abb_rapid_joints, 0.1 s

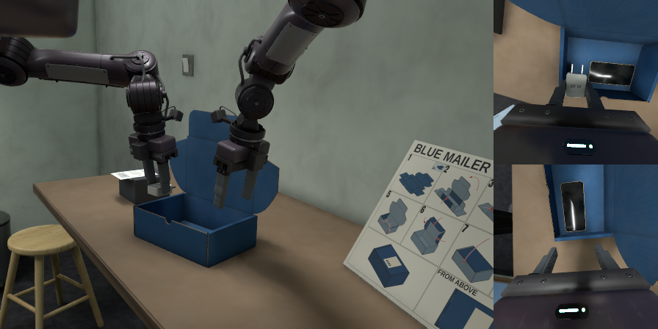R joints 67 38 -96 91 -60 -11 47, 454 -113 143, 0 21 -98, 100 1 0, 74. L joints 32 29 -56 92 -78 -55 130, 436 103 125, 18 1 -98, 2 -100 0, 37. Torso joints 939. Base. Camera -223 -714 427, 74 63 -23, 65 -76 4
T_ROB_R: MoveAbsJ [66.8,37.9,-95.8,90.8,-60.1,-10.8,47.4], vmax, fine, tool0;
T_ROB_R: g_MoveTo 73.6;
T_ROB_L: MoveAbsJ [32.3,28.5,-55.6,92.4,-78.2,-55.4,129.8], vmax, fine, tool0;
T_ROB_L: g_MoveTo 36.9;
Set_torso [939.3];
Set_base [0.0,0.0,0.0];

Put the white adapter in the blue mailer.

T_ROB_R: MoveAbsJ [66.8,37.9,-95.8,90.9,-60.1,-10.9,47.5], vmax, fine, tool0;
T_ROB_L: MoveAbsJ [32.5,26.7,-56.5,90.5,-76.6,-56.2,128.8], vmax, fine, tool0;
T_ROB_L: g_MoveTo 27.0;
Set_base [0.0,-0.1,0.0];
